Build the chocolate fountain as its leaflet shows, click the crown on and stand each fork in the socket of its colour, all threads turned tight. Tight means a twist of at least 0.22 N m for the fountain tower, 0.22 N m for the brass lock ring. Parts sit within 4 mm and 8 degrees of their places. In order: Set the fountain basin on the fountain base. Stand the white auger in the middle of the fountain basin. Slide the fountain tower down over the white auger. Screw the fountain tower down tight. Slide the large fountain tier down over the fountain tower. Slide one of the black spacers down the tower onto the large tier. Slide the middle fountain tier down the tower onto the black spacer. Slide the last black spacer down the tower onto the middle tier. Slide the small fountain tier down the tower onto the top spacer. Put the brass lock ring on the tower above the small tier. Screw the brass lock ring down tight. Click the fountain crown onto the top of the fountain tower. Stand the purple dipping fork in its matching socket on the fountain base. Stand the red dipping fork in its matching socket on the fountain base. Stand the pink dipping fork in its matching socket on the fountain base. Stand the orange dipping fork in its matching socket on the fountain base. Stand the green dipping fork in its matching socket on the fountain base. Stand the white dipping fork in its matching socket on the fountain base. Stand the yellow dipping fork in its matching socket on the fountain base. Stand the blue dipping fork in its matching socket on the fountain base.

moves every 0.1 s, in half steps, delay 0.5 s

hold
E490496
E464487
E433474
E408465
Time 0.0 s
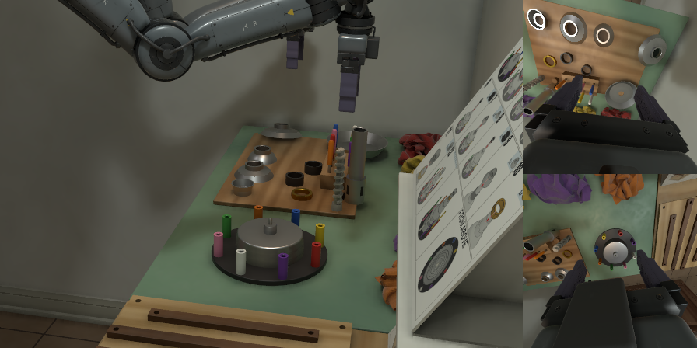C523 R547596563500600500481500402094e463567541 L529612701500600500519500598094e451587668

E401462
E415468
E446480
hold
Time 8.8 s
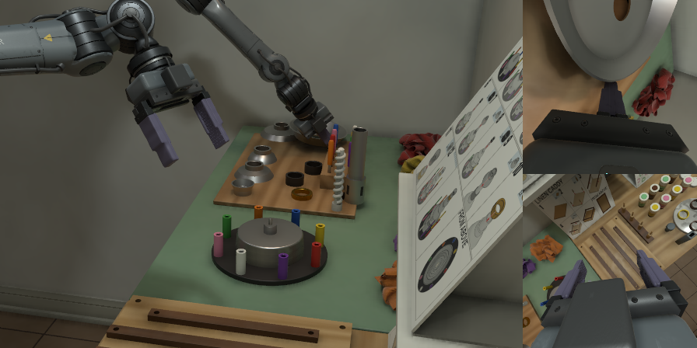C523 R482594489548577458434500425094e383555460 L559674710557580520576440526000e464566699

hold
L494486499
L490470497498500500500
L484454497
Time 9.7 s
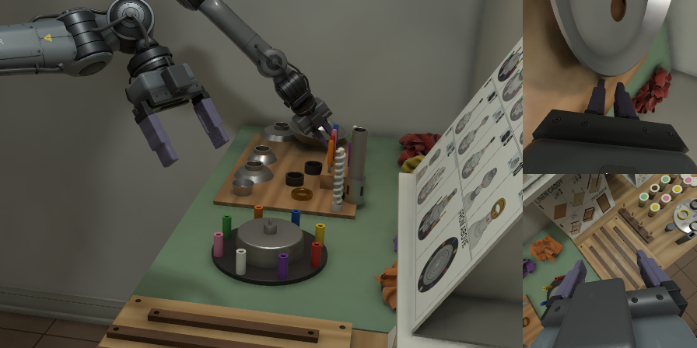C523 R482594489548577458434500425094e383555460 L557667709557580520575440526020e460562705

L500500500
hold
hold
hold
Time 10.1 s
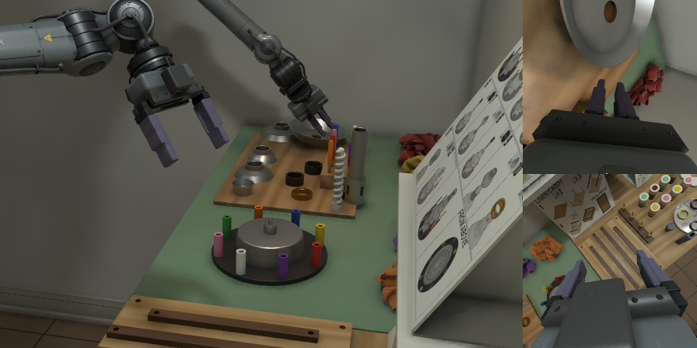C523 R482594489548577458434500425094e383555460 L554660708557580520575440526020e456557711

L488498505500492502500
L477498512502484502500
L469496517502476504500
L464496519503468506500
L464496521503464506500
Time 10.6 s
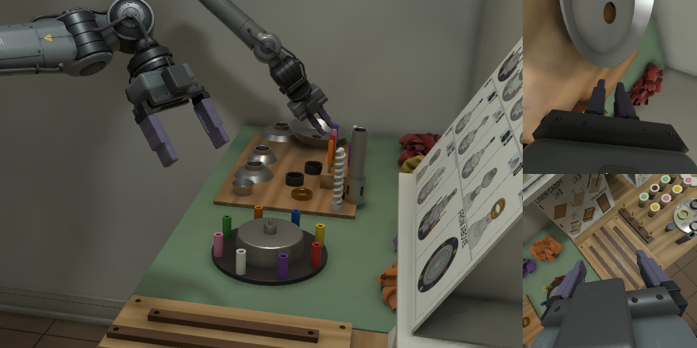C523 R482594489548577458434500425094e383555460 L554660709557580520576440526020e456557711

L462498519503462506500
L462496519505464508500
L461496517505468508500e498506496
L467496515502476504500
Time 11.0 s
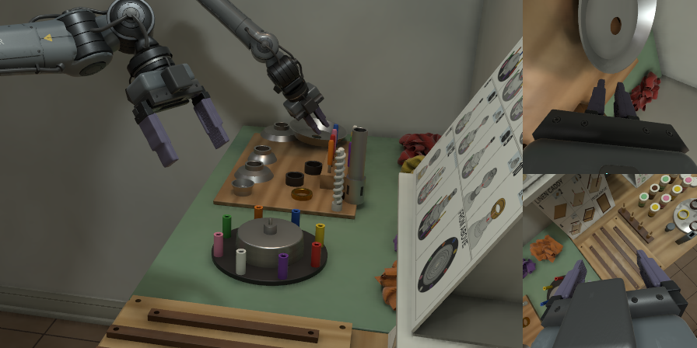C523 R482594489548577458434500425094e383555460 L549660711551581529572441537020e454557713

L475496512500486502500
L485498507500492502500
hold
hold
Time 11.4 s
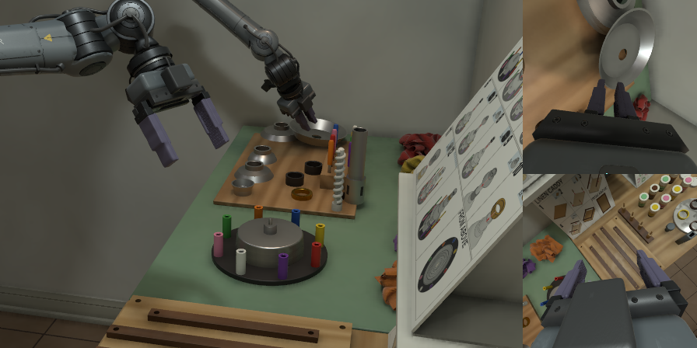C523 R482594489548577458434500425094e383555460 L540659716537582543562444554020e452558712

hold
hold
L500520502500502502500
L502540504502502502500
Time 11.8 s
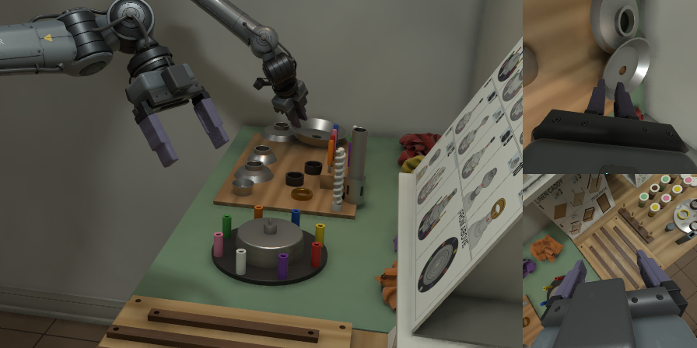C523 R482594489548577458434500425094e383555460 L535658718531582547557444560020e451558713

L506546505502500502500
L509542511502500502500
L509534515
L507526513
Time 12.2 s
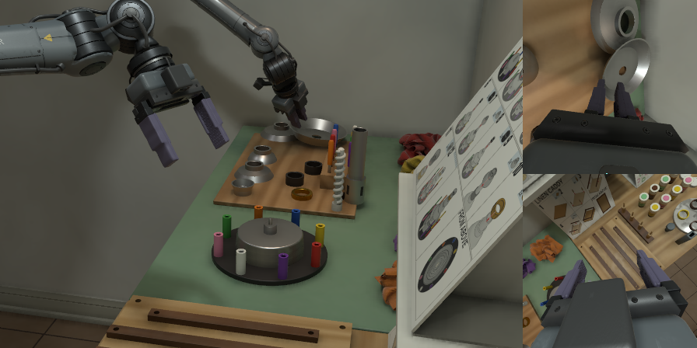C523 R482594489548577458434500425094e383555460 L535658718531582547558444560020e451558713

L504514506
hold
hold
L498500500500500500480
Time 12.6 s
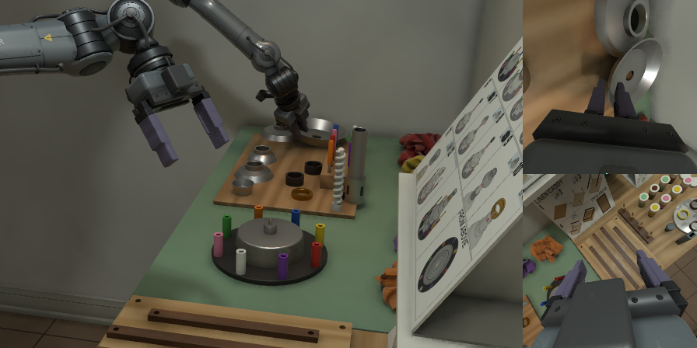C523 R482594489548577458434500425094e383554460 L537669721530582549559444558020e455564706

hold
hold
hold
hold
hold
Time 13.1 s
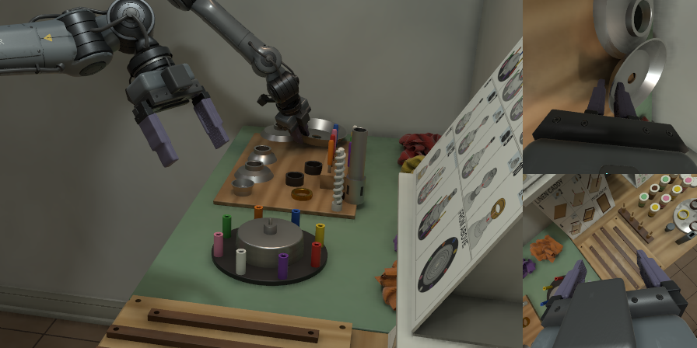C523 R482594489548577458434500425094e383555460 L538671721530582548559444558020e456565705

hold
hold
hold
hold
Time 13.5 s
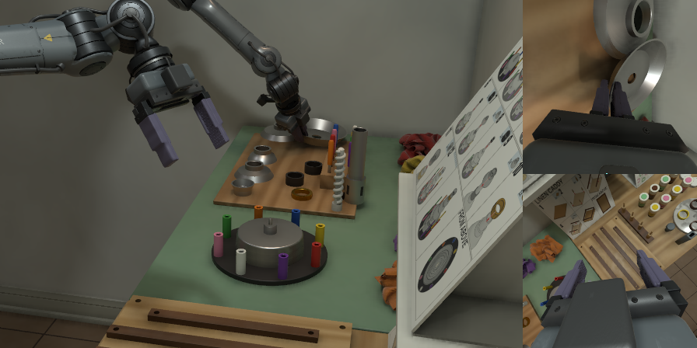C523 R482594489548577458434500425094e383555460 L538671721530582548559444558005e456565705

L502480500
L500458496
L487436485500500500500
L467422467500504500500
L449418448500518498500
L442420433498536498500
L439426417498548500500
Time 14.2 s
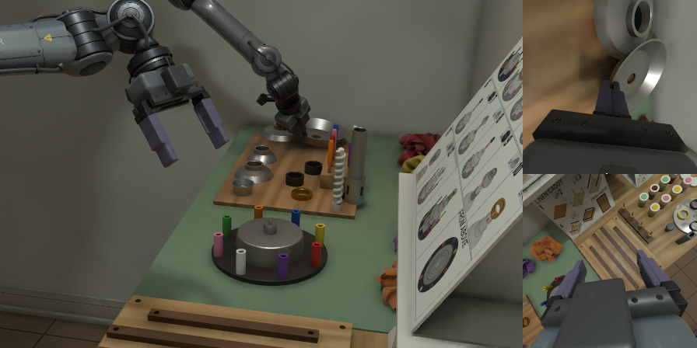C523 R482594489548577458434500425094e383555460 L537668721530582548559445559005e454563708

L440434405498556500500
L441444395496562498500
L442452389494568499500
L450460380494572499500
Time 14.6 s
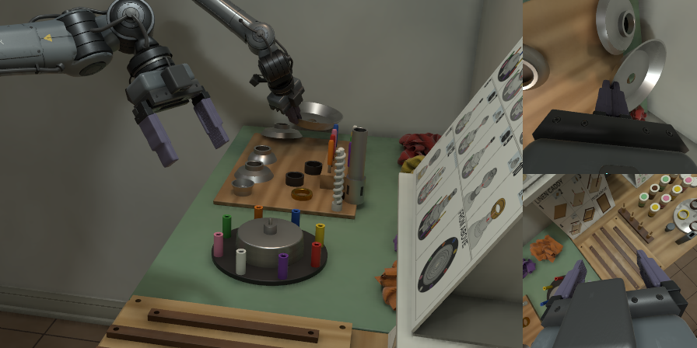C523 R482594489548577458434500424094e383555460 L529651712535583544565445553005e445549721

L455466371496576498500
L462474367496578498500
L468482364494578499500
L476494360492578497500
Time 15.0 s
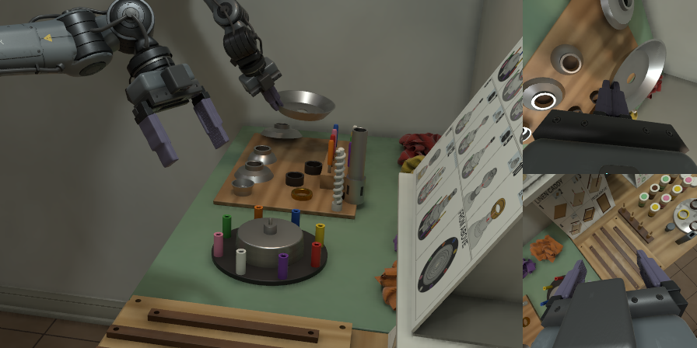C523 R482594489548577458434500425094e383555460 L517639693549583526580445526005e444534728

L484502359492578497500
L492510360494576497500
L498516364494572497500
L504524365494568499500
